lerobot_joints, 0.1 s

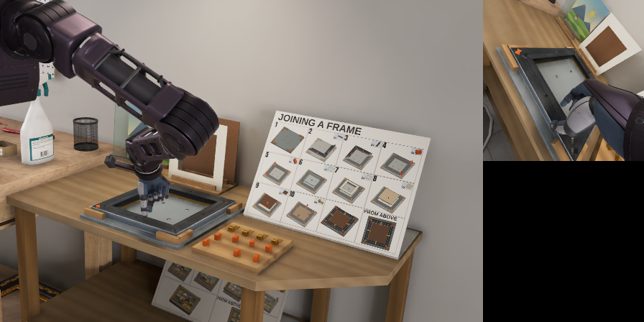R joints 19 66 -67 126 15 -49 53, 324 -187 53, -9 -3 -100, 92 39 -10, 18, tips 13 18 104, 13 61 106, 5 36 62, -8 33 55, -18 33 50. Torso joints 831. Base. Camera -679 -1005 585, 83 47 -29, 51 -86 6
{"j1.pos": 18.6, "j2.pos": 65.8, "j3.pos": -67.5, "j4.pos": 125.9, "j5.pos": 15.4, "j6.pos": -49.1, "j7.pos": 53.2, "grip.pos": 22, "thumb_x.pos": 12.5, "thumb_y.pos": 18.1, "thumb_z.pos": 104.5, "index_x.pos": 13.0, "index_y.pos": 61.2, "index_z.pos": 105.6, "middle_x.pos": 5.0, "middle_y.pos": 36.3, "middle_z.pos": 62.5, "ring_x.pos": -7.9, "ring_y.pos": 33.3, "ring_z.pos": 55.4, "little_x.pos": -17.9, "little_y.pos": 32.7, "little_z.pos": 50.1, "t1.pos": 831.4, "forward.pos": 0.0, "left.pos": 0.0, "turn_left.pos": 0.0}

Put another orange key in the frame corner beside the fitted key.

{"j1.pos": 12.5, "j2.pos": 74.4, "j3.pos": -63.0, "j4.pos": 122.7, "j5.pos": 10.3, "j6.pos": -40.5, "j7.pos": 64.7, "grip.pos": 22, "thumb_x.pos": 12.7, "thumb_y.pos": 18.1, "thumb_z.pos": 104.5, "index_x.pos": 12.8, "index_y.pos": 61.1, "index_z.pos": 105.5, "middle_x.pos": 5.0, "middle_y.pos": 36.4, "middle_z.pos": 62.6, "ring_x.pos": -7.9, "ring_y.pos": 33.3, "ring_z.pos": 55.4, "little_x.pos": -17.7, "little_y.pos": 32.7, "little_z.pos": 50.3, "t1.pos": 831.8, "forward.pos": 0.1, "left.pos": 0.1, "turn_left.pos": 0.0}
